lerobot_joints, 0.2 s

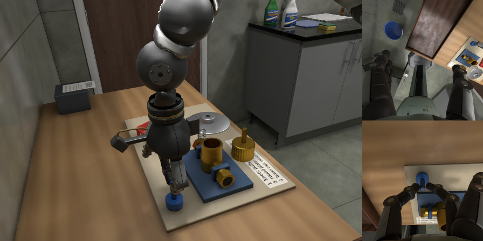R joints -50 142 22 92 -49 29 -113, 557 -404 73, 0 0 -100, -35 -94 0, 12, tips 0 -15 145, 23 101 130, 0 15 146, -23 99 132. L joints 147 -12 -141 61 -67 78 -118, 557 -11 392, 0 0 -100, 0 -100 0, 126, tips 0 76 145, 23 -74 147, 0 -74 147, -23 -74 147. Torso joints 697. Camera 794 -105 428, -58 -65 -50, -72 69 -5
{"right_j1.pos": -50.0, "right_j2.pos": 142.4, "right_j3.pos": 22.3, "right_j4.pos": 92.2, "right_j5.pos": -49.2, "right_j6.pos": 29.2, "right_j7.pos": -113.3, "right_grip.pos": 10, "right_thumb_x.pos": 0.0, "right_thumb_y.pos": -15.4, "right_thumb_z.pos": 144.8, "right_index_x.pos": 23.0, "right_index_y.pos": 101.3, "right_index_z.pos": 130.4, "right_middle_x.pos": 0.0, "right_middle_y.pos": 14.6, "right_middle_z.pos": 146.4, "right_ring_x.pos": -23.0, "right_ring_y.pos": 99.1, "right_ring_z.pos": 132.3, "left_j1.pos": 147.0, "left_j2.pos": -12.5, "left_j3.pos": -141.5, "left_j4.pos": 61.3, "left_j5.pos": -66.8, "left_j6.pos": 78.0, "left_j7.pos": -117.6, "left_grip.pos": 100, "left_thumb_x.pos": 0.0, "left_thumb_y.pos": 75.7, "left_thumb_z.pos": 144.9, "left_index_x.pos": 23.0, "left_index_y.pos": -74.1, "left_index_z.pos": 146.5, "left_middle_x.pos": 0.0, "left_middle_y.pos": -74.1, "left_middle_z.pos": 146.5, "left_ring_x.pos": -23.0, "left_ring_y.pos": -74.1, "left_ring_z.pos": 146.5, "t1.pos": 697.1}

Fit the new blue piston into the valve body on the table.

{"right_j1.pos": -50.0, "right_j2.pos": 142.4, "right_j3.pos": 22.3, "right_j4.pos": 92.3, "right_j5.pos": -49.2, "right_j6.pos": 29.1, "right_j7.pos": -113.3, "right_grip.pos": 3, "right_thumb_x.pos": 0.0, "right_thumb_y.pos": -10.4, "right_thumb_z.pos": 144.8, "right_index_x.pos": 23.0, "right_index_y.pos": 102.9, "right_index_z.pos": 128.9, "right_middle_x.pos": 0.0, "right_middle_y.pos": 10.6, "right_middle_z.pos": 146.4, "right_ring_x.pos": -23.0, "right_ring_y.pos": 102.6, "right_ring_z.pos": 128.9, "left_j1.pos": 147.0, "left_j2.pos": -12.5, "left_j3.pos": -141.6, "left_j4.pos": 61.2, "left_j5.pos": -66.8, "left_j6.pos": 78.1, "left_j7.pos": -117.6, "left_grip.pos": 100, "left_thumb_x.pos": 0.0, "left_thumb_y.pos": 75.7, "left_thumb_z.pos": 144.9, "left_index_x.pos": 23.0, "left_index_y.pos": -74.1, "left_index_z.pos": 146.5, "left_middle_x.pos": 0.0, "left_middle_y.pos": -74.1, "left_middle_z.pos": 146.5, "left_ring_x.pos": -23.0, "left_ring_y.pos": -74.1, "left_ring_z.pos": 146.5, "t1.pos": 697.1}
